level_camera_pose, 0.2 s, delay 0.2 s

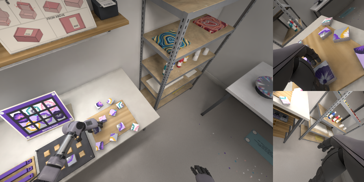R 323 774 -83, 16 99 -3, 3 3 100, 96, tips 15 -12 123, 26 105 124, 5 106 125, -16 106 122, -40 102 103. L -315 920 228, 0 100 0, -84 0 -54, 64, tips 15 -7 125, 24 -86 125, 5 -86 125, -11 -40 66, -27 -38 59. Base. Camera 956, 0 85 53, 100 0 0
R581694229516599497503503600096t500500500i500500500m500500500r500500500l500500500 L421730307500600500416500446064t500500500i500500500m500500500r500500500l500500500 B500500500

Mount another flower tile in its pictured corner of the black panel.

L421732307500600500416500446050t500492500i500509500m500509500
